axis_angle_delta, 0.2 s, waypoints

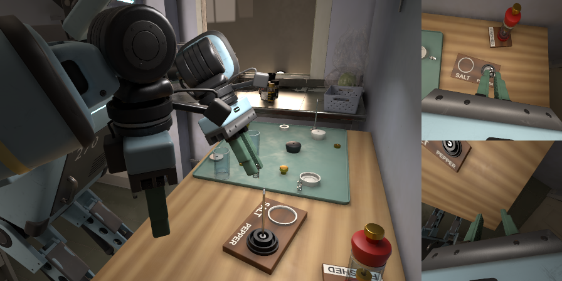R 438 -351 1041, 0 0 -100, 49 -87 0, 39. L 545 -161 1014, 47 -17 -87, -34 -94 0, 12. Base. Camera 579 -619 1272, -22 89 -41, 98 21 -5

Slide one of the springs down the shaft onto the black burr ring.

right position: -0.1 0.0 0.0
left position: 1.7 -0.7 -1.0; rotation: -0.50 -0.57 -0.66 0.3; gripper: 0.9
base: 0.0 0.0 0.0
